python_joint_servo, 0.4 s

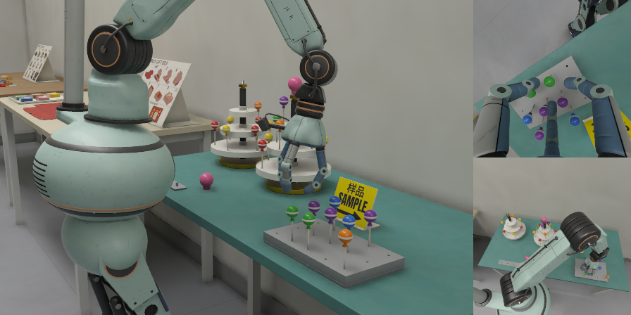R joints 55 40 106 -10 39 -75, 211 -401 149, -22 2 -97, 87 46 -19, 45, tips 0 -31 146, 26 15 147, -27 15 147. Torso joints 313. Base. Camera -503 -1315 499, 51 82 -24, 85 -53 0
arm.servo_j([0.967, 0.697, 1.858, -0.167, 0.689, -1.310])
arm.gripper.move(0.045)
arm.move_thumb(0.000, -0.031, 0.146)
arm.move_index(0.026, 0.015, 0.147)
arm.move_middle(-0.027, 0.015, 0.147)
torso.move(0.313)
base.move(0.000, 0.000, 0.000)

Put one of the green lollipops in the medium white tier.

arm.servo_j([0.983, 0.707, 1.844, -0.180, 0.688, -1.316])
arm.gripper.move(0.046)
arm.move_index(0.027, 0.015, 0.147)
